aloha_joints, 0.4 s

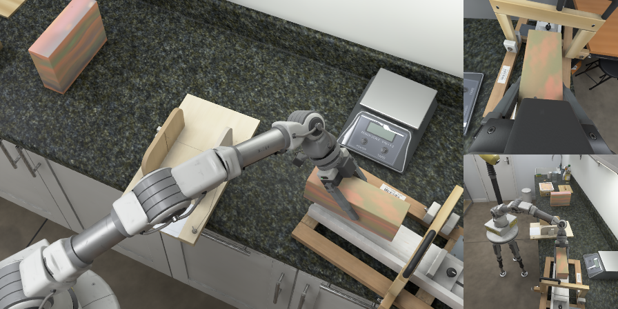R joints 11 55 19 50 -59 65 81, 742 -184 134, 30 -59 -75, -89 -45 1, 67. Torso joints 277. Camera 185 -552 1298, 27 46 -85, 85 -52 -1
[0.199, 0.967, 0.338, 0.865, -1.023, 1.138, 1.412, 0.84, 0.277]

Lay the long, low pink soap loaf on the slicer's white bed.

[0.169, 1.169, 0.317, 0.488, -0.996, 1.260, 1.319, 0.71, 0.278]
